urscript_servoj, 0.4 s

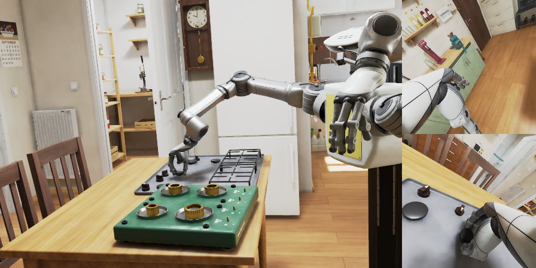R joints 86 80 -103 90 -117 59 -91, 643 -494 41, 0 0 -100, 68 -73 0, 31, tips 15 26 134, 27 74 135, 7 74 135, -11 45 62. L joints 40 129 -32 121 95 -62 58, 472 569 352, 0 0 -100, -85 -53 0, 104, tips 9 10 133, 25 -112 135, 6 -113 135, -11 -113 131. Torso joints 588. Base. Camera 960 1299 539, -23 -96 -18, -97 25 -8
servoj([1.5012, 1.3947, -1.7904, 1.5774, -2.0400, 1.0341, -1.5857]) # right
rq_move(178) # right
set_thumb([0.015, 0.026, 0.134]) # right
set_index([0.027, 0.074, 0.135]) # right
set_middle([0.007, 0.074, 0.135]) # right
set_ring([-0.011, 0.045, 0.062]) # right
servoj([0.6916, 2.2560, -0.5564, 2.1112, 1.6619, -1.0735, 1.0165]) # left
rq_move(0) # left
set_thumb([0.009, 0.010, 0.133]) # left
set_index([0.025, -0.112, 0.135]) # left
set_middle([0.006, -0.113, 0.135]) # left
set_ring([-0.011, -0.113, 0.131]) # left
set_torso([0.588])
set_base([0.000, 0.000, 0.0000])

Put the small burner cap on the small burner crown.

servoj([1.5037, 1.3960, -1.7892, 1.5756, -2.0356, 1.0362, -1.5912]) # right
rq_move(214) # right
set_thumb([0.017, 0.054, 0.125]) # right
set_index([0.024, 0.059, 0.131]) # right
set_middle([0.007, 0.060, 0.130]) # right
set_ring([-0.011, 0.046, 0.060]) # right
